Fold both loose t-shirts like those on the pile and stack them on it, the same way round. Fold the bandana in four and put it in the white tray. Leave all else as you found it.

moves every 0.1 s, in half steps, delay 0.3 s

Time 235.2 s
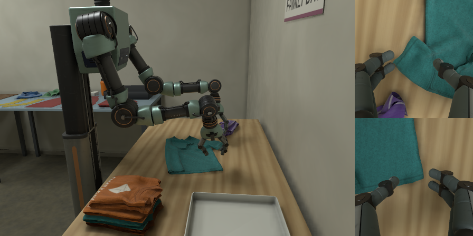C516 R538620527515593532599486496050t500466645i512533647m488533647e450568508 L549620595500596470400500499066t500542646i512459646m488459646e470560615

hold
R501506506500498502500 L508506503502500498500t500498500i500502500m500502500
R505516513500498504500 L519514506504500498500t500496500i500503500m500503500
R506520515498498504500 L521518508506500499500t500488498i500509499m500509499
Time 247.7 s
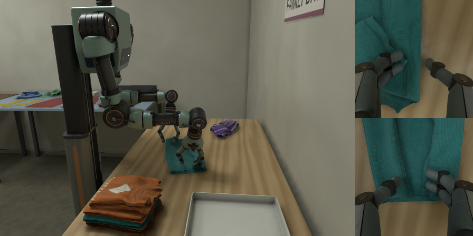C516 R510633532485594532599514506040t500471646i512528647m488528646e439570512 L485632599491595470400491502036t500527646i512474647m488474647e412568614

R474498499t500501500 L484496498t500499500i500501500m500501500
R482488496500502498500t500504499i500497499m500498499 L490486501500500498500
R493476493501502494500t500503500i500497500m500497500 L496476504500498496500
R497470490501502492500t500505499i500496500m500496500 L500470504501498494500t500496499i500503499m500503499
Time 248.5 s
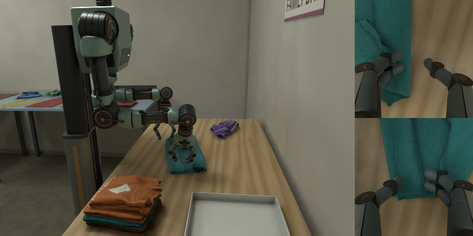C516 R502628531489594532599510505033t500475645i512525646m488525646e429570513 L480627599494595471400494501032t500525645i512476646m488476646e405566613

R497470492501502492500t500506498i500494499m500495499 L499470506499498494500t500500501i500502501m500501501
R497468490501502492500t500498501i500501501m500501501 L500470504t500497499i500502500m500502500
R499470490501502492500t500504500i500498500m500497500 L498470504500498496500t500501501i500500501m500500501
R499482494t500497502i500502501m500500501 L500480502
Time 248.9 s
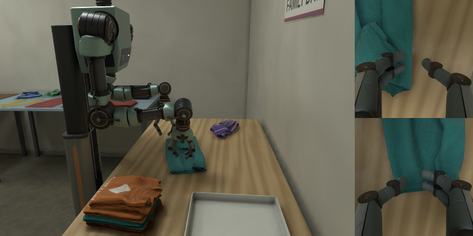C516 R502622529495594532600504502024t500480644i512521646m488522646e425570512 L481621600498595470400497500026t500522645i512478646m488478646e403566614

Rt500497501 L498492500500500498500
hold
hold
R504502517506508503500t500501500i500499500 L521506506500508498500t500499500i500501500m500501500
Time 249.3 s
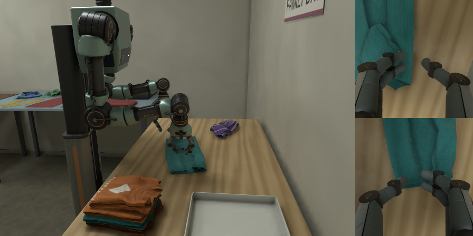C516 R502617528500594533600500501023t500481645i512520646m488521646e423570510 L481616601500596470400500499026t500522646i512479647m488479647e401565614

R510508535513516505500t500501500i500499500 L541514508503518494500
R513512544517520508500t500504499i500497499m500497499 L551516512503522492500t500495499i500503499m500504499
R512512541517520508500t500502500i500498500m500497500 L549516511503522494500t500498500i500503500m500503500
R510512537515520506500t500505499i500496499m500496499 L545518511503522494500t500495499i500504499m500504499
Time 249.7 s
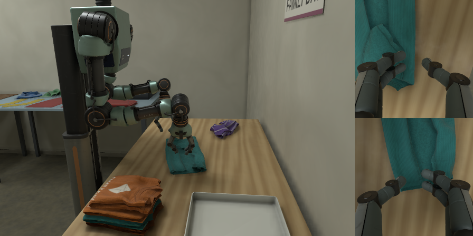C516 R502618530500594535600501497025t500478645i512521647m488521647e423570511 L484617601500596471400501503026t500522646i512479647m488479647e403566615

R509514533515520506500t500501500i500498500m500498500 L539518508503522494500t500499500i500502500m500502500
R507514529517520508500t500503499i500498499m500498499 L531518507503522492500t500496499i500502499m500503499
R505516525517520508500t500507498i500495499m500494499 L530518505503522492500t500499500i500502500m500501500
R504516519517518506500t500501500i500499500m500499500 L524520505501522492500t500497499m500502499
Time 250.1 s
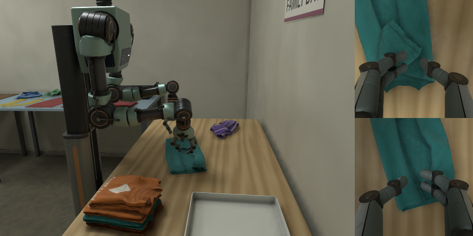C516 R505621539501589546598508484019t500482645i512518646m488518646e425570513 L494621604500596473402505519019t500518645i512482646m488482646e413569618

R502518516517518506500t500505498i500496499m500496499 L520520504501522494500t500500501m500501501
R501518510517520506500t500499501i500501501m500501501 L512520503503522494500t500498500m500502500
R499520506515520506500t500505498i500496499m500496499 L508520501503522492500t500492497i500505498m500506498
R498520502510512503500t500498501i500501501m500501501 L502520500t500498500i500501500m500501500
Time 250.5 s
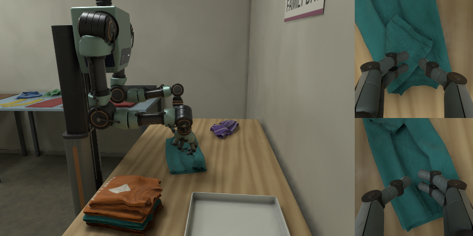C516 R507624544503583556595516472012t500486644i512515645m488515645e425570512 L500626605500596474407510535015t500516645i512484646m488484646e420570619

R498520502t500505499i500496499m500496499 L498522500t500502501i500500501m500499501
R498522500t500496502i500502501m500502501 L498524500500500500500
R500524500 L498524500
R498526500t500495502 L500524500
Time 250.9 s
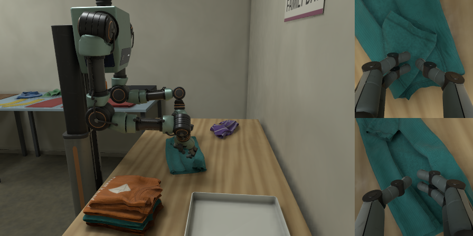C516 R507628545507578563591522464008t500488643i512513645m488513645e424570508 L501630605500597475412512546007t500511643i512486645m488488645e422570619

R498524500 L496524500
R502514498500496496500 L492514499498496500500
R508504499501492494500 L484504496496490500500
R512500499499488490500 L481504494492486501500
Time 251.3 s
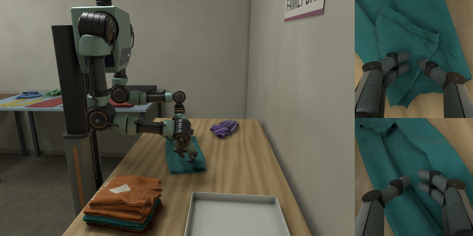C516 R507634545507577563591522464013t500485645i512515646m488515646e425570508 L502636605500597475412512546014t500516645i512485647m488485647e422570619

R514500500499486488500 L477504493490484501500t500503501
R516500498497486488500 L473504493490482501500
R516500498497486488500 L471504491488480501500m500501500
R516500500500484486500 L469504489488480501500t500504502
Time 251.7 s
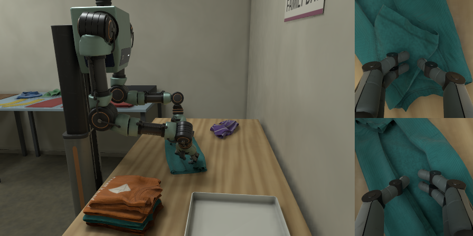C516 R509635545507577563594517470014t500484645i512515646m488515646e428571507 L500636604502596471409514539012t500514645i512485647m488484647e420570620

R518500502500482484500 L467504486486478500500t500505502
R520500502498482484500m500501501 L467504484488478503500m500502499
R520500502498480484500m500501501 L467502484487476507500t500506502
R520502504498480484500 L468502482487478509500
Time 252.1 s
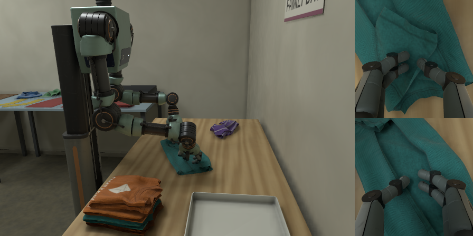C516 R513636545507577564598508480014t500484645i512515646m488515646e431571507 L495636602507593465405517525013t500514645i512485647m488484647e413569623

R520500504498480484500 L468502480487476511500m500502500
R519502506500480484500 L470500479487476513500
R519502508500480482500 L468500476486476515500
R519502508498480482500m500502501 L471500475488478515500
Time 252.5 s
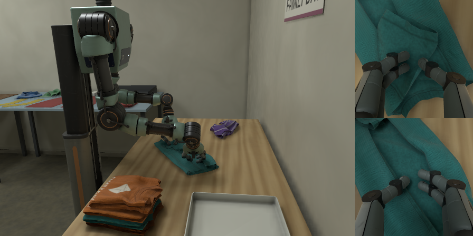C516 R517636546507577563600497493013t500484645i512515646m488514646e436570507 L490636599510590458402515510014t500516645i512485647m488485646e406567624

R517502510498480484500 L473500475488478515500
R517502512498480484500 L475500475488478515500
R515502512500480486500 L475500473486478515500t500498500m500500501
R515502512497482490500 L477500473488480515500t500497499
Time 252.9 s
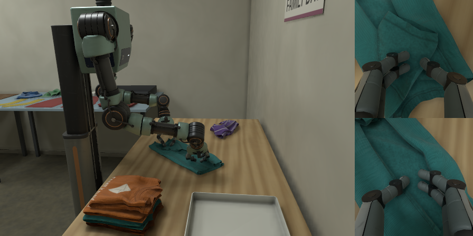C516 R521637547507577564598483509013t500484645i512515646m488514646e440570508 L484635594509587452401505491017t500519647i512485647m488486646e402566623

R513502511496484496500m500502500 L478500476488482515500m500499501
R513502511496484498500 L480500476488482515500t500498499
R513502511494484499500m500500499 L482500476489482513500
R511502513494484499500t500498501 L484500476491484513500m500498501
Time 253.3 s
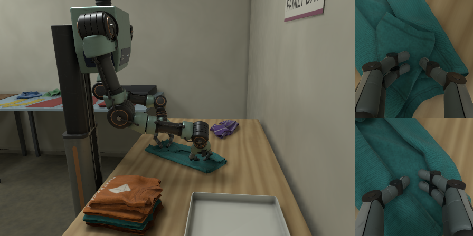C516 R525637550505577564594475522013t500485645i512515646m488515647e445569509 L480635589509584446403495476015t500518646i512485647m488486646e399565620

R509502511494486499500m500499500 L486500478491486513500
R505502511496488500500 L486500480493488511500
R503500508496490500500t500495501i500502500m500502500 L488498485493490509500t500502500i500498500m500495501
R500488504 L491488489
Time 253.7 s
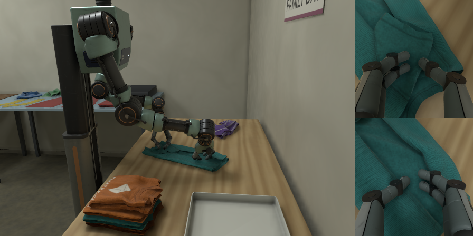C516 R527637552498579561591475534013t500485645i512515646m488515646e452567511 L477635585508581441407484465014t500517646i512485647m488486646e397564618

R496476498498498500500t500492501i500504500m500504500 L494478495t500503500i500496500m500493500
R491468493t500495500 L498470498t500503500m500494500
R491464493i500505500m500504500 L498468500t500503500i500497500
R491462493m500503500 L498468500t500503500i500497500m500498500
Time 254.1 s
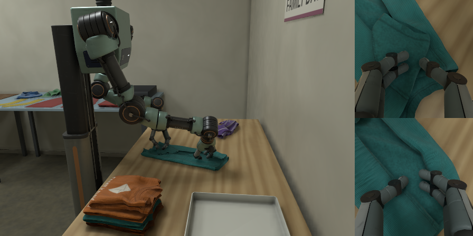C516 R528635553495580559588476540018t500481646i512516646m488517646e455566513 L476633582508579439410479461018t500518646i512483647m488483647e395563616

R493464493t500498500i500505500m500505500 L498470500t500504500i500496500m500498500
R495466493t500498500 L498470500t500504500i500496500
R493466493t500496500i500504500m500504500 L498470500m500498500
R493464493i500503500m500503500 L498468500t500504500i500496500m500497500
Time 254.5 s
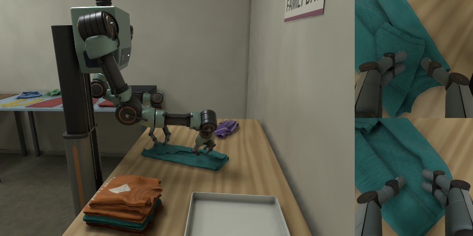C516 R527628552495581559588476540026t500477646i512521646m488521647e451567513 L476627582508579439410479461026t500521646i512480647m488478647e394562616

R493466493 L498470500
R494478495 L498480500
hold
hold
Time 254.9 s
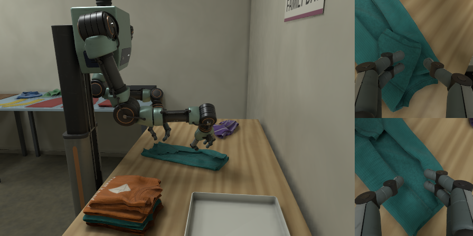C516 R526621550495581559588476540034t500474646i512525646m488525647e449568513 L476621582508579439410478461033t500526646i512476647m488476647e393562615

hold
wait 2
B497503496
B490509490
B483517483
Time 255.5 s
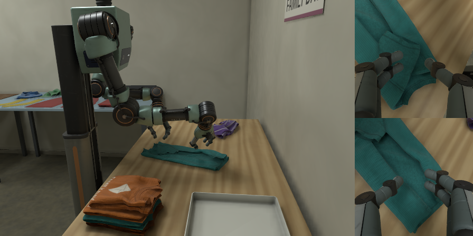C516 R525620550495581559588476540035t500473646i512526646m488526647e449568513 L476619582508579439411478461036t500527646i512474647m488474647e392561615

R493496505500500500500 B476524476
B469531469
B463537464
B459542459
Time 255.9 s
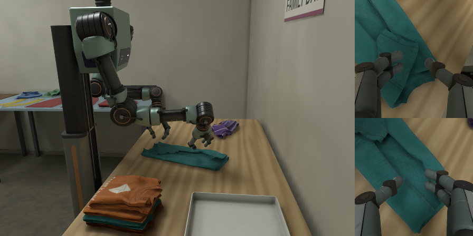C516 R522620550496580559589476538035t500473646i512526646m488526647e444568515 L473619583506579439410478463036t500527646i512474647m488474647e390561619

B457545456
B453549451
B451551449
B450553448
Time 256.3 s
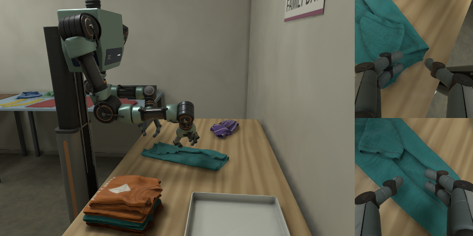C516 R508620554501580560592476530035t500473646i512526646m488526647e425568527 L462619591501579438407478471036t500527646i512474647m488474647e382561635

B451551450
B452550450
B454548452
B457545456
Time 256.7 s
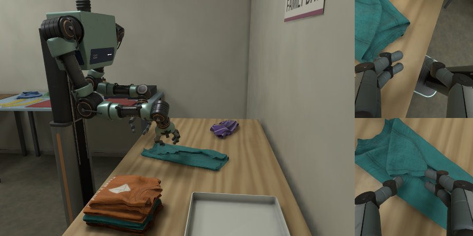C516 R484620562511580559596476515035t500473646i512526646m488526647e401568547 L445619606491579439403478486036t500527646i512474647m488474647e373561660

B461540460
B466535465
B472528471
L500500496 B478522478
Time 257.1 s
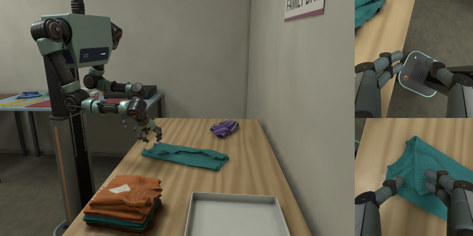C516 R464620573519580556597476502035t500473646i512526646m488526647e380568569 L431619622483579441402478500036t500527646i512474647m488474647e369561685

B484515484
B492508492
hold
hold
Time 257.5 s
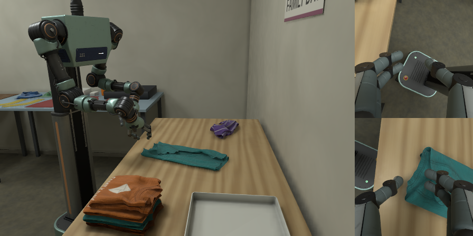C516 R453620582524581554597476493035t500473646i512526646m488526647e368568585 L424619633477578442403478509036t500527646i512474647m488474647e367561702

hold
hold
hold
hold
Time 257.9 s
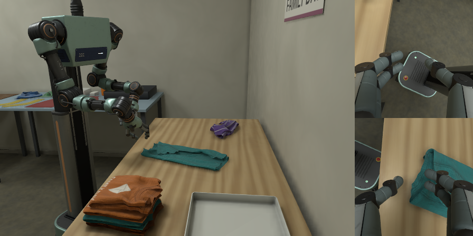C516 R451620583524581554597476492035t500473646i512526646m488526647e366568588 L423619635477579443403478510036t500527646i512474647m488474647e367561704

R500498496498504502500t500499500i500501500m500501500 L528498483500504496500t500501500i500499500m500499500
R505500488498508502500t500498500i500502500m500502500 L558500462501508492500t500502500i500498500m500498500
R510500485498512502500 L574500452501510490500
R510502485498512504500t500497500i500503500m500503500 L569502453501510490500t500502500i500498500m500497500
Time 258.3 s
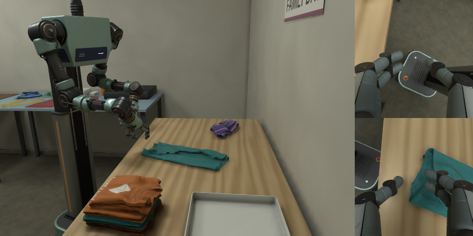C516 R451620583524580554597476492035t500473646i512526646m488526647e366568588 L423619635477579443403478510036t500527646i512474647m488474647e367561704

R507500489498510504500t500498500m500502500 L567500457501510490500
R505500490498510504500t500498500i500502500m500502500 L563500460501510488500t500502500i500498500m500498500
R503502490498512502500 L558502462501510488500
R503504490498512502500t500498500i500502500m500502500 L556504464501510490500t500502500i500498500m500498500
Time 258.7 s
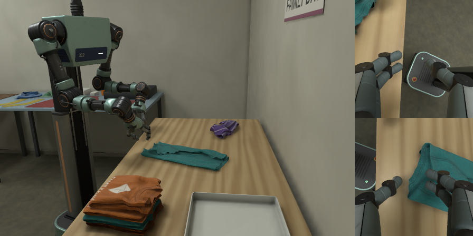C516 R453620580527582551596478485039t500471646i512528646m488528647e367568587 L437620626478580445403484516040t500529646i512472647m488472647e379567695

R503504490498512504500 L556504466501510490500
R505504490498510504500t500498500i500503500m500503500 L554504466501510490500t500502500i500498500m500497500
R505504492496510504500i500502500m500502500 L548506469501510490500
R505506492496510504500t500498500i500502500m500502500 L543506470501508490500t500502500i500497500
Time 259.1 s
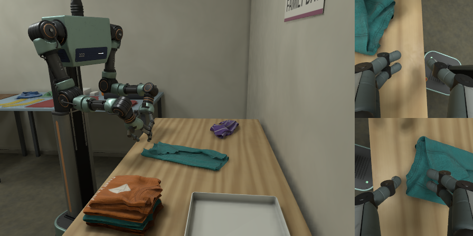C516 R454621578528583548596480479043t500469646i512529646m488529647e367568587 L448620619480582447403490522043t500531646i512471647m488471647e391570686

R503506494498512502500 L541506474499508488500
R503506494498512502500t500497500i500502500m500502500 L539506476499510488500t500502500i500497500m500498500
R501506494498510504500t500498500 L535508478501510488500t500502500
R503506494498510504500t500498500i500503500m500503500 L530508479501510490500t500503500i500498500m500497500
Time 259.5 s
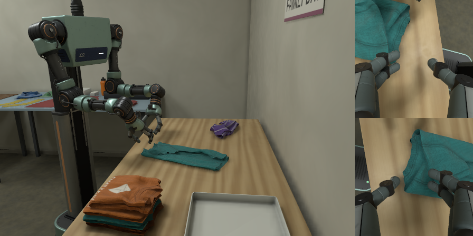C516 R456622575530585543594482471047t500467646i512532646m488532647e368568587 L461622611481584449405497530047t500533646i512469647m488468647e402570680

R502508496498512502500i500502500m500502500 L526508483501510490500
R500508498498512502500t500498500i500502500m500503500 L524508486501510490500t500502500i500498500m500498500
R500508498496510504500m500502500 L517508488501510490500
R500508498496510504500t500497500i500502500m500502500 L513508491501510490500t500502500i500498500m500498500
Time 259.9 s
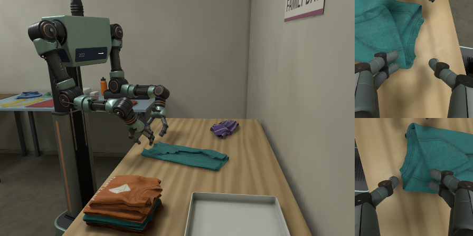C516 R457624574531586540592484464051t500465646i512534646m488533647e368567587 L469624606484586451407505537051t500535646i512466647m488466647e409569675

R500508500498512504500t500498500 L509508495501510488500
R498510500498512502500 L504510496499508490500
R498510502498506502500 L500512498499504494500
R498512502 L498512502500502498500
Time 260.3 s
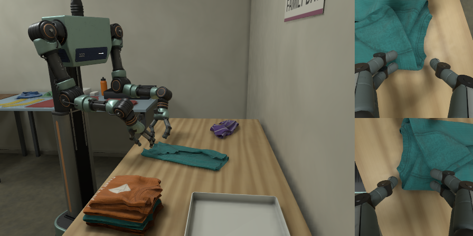C516 R457626573532588535589485457055t500463646i512535646m488536647e368568589 L473626603487587453411510544055t500537646i512465647m488465647e413568672

R500514502 L498516502
R500518500 L500518500
R498520500 L500520500
R498520500 L498520502
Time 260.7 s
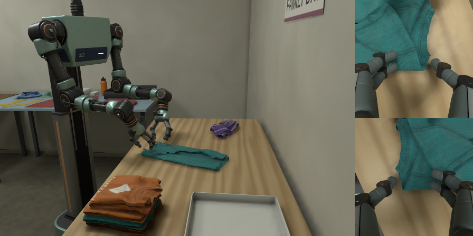C516 R457629573532589532587486453057t500462646i512536646m488536647e367568590 L474629603489588453413515548057t500538646i512464647m488464647e413568672

R498522502 L498520502
R498520502 L498520502
R498514500 L498514502
R500506500 L500506500t500499500i500501500m500501500
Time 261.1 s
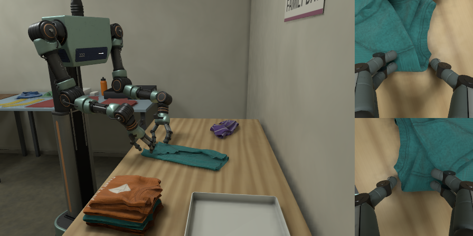C516 R457633573532589532587486453057t500462646i512536646m488536647e368568589 L474633603489588453413514548057t500538646i512464647m488464647e414568672

R502502498t500505500i500497500m500496500 L502504500500500498500t500495499i500504499m500504499
R502502498498500498500t500511498i500492499m500492499 L502504498498500496500t500490499i500508499m500508499
R504502496498500496500t500519496i500486498m500486498 L504504496t500481496i500513497m500513497
R504502498498500496500t500521495i500484497m500484497 L504502498498500496500t500480495i500515497m500515497
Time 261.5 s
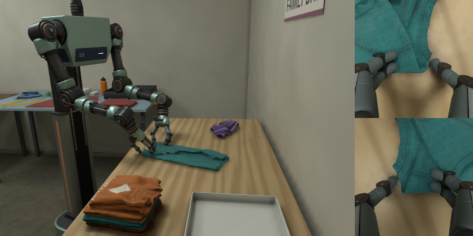C516 R457636573533589533587486453058t500462646i512536646m488536647e368567588 L474636603489588453413514548057t500538646i512464647m488464647e415567672

R504500498498500496500t500523493i500481496m500481495 L504500498498500496500t500476492i500519495m500519495
R502498498496500496500t500515496m500485497 L502498498496500496500t500485496i500514497m500515497
R502498498t500506500i500493500m500492499 L502498498496500496500t500495500i500507499m500508499
R502498498498500496500t500499502m500498501 L502498500498500496500t500503504i500500502m500501502
